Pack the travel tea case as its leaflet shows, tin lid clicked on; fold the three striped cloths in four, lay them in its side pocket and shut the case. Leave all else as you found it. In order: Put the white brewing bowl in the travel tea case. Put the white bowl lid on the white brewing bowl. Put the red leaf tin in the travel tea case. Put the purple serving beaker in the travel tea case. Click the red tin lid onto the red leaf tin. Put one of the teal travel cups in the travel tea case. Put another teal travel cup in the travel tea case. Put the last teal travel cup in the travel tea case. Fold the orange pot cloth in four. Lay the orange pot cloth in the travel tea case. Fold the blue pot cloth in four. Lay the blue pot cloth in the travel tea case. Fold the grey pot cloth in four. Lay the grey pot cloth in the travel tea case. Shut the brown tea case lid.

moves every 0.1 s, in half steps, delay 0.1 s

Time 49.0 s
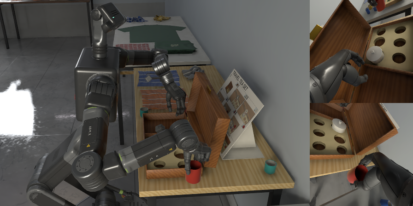C527 R530685483500600500559500581048t515513625i524576625m507578625r490543556l478542551e447660447 L519685592500600500429500571034t515478624i524428625m507428625r490460566l479461559e499650688

L494492597500484500500t500503500i500497500m500498500
L498494595501482502500t500507500i500493500m500493500
Rt501518497 L500494597501482502500t500502500i500498500m500498500
L500496597501482502500t500507500i500494500m500493500
L500496597500482500500t500502500i500499500m500499500
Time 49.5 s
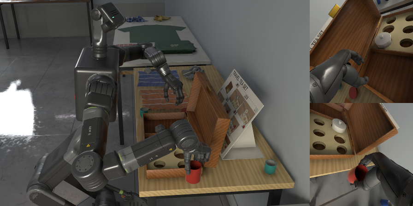C527 R530685483500600500559500581048t515513625i524576625m507578625r490543556l478542551e447660447 L519683616500600500420500559047t515484624i524422625m507422625r490460566l479461559e477646707

L500494597500482500500t500507500i500493500m500493500
L500494597502482499500t500502500i500498500m500499500
L500494597500482500500t500507500i500493500m500493500
L500496597500482500500t500502500i500499500m500498500
L500496597501482502500t500507500i500494500m500493500
